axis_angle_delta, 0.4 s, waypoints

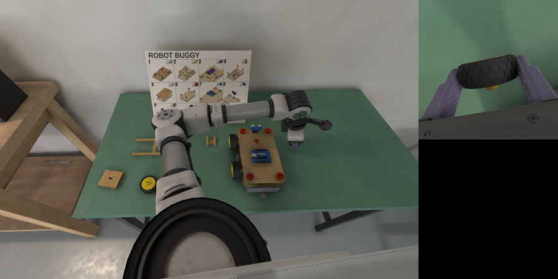R 605 -389 80, 11 -40 -91, -92 30 -25, 63. Base. Head -7 54. Camera 242 -9 634, 58 -7 -81, -13 -99 0

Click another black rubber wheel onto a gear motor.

position: 0.4 3.9 -1.5; rotation: -0.08 0.83 0.55 17.6; gripper: 5.4
base: 0.0 0.0 0.0
